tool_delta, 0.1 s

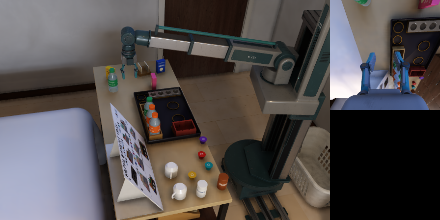R -147 1019 1442, 0 100 0, 97 0 24, 50. Base. Camera 1225, 2 66 75, 100 -4 0

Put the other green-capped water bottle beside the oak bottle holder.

R570467501500500500500
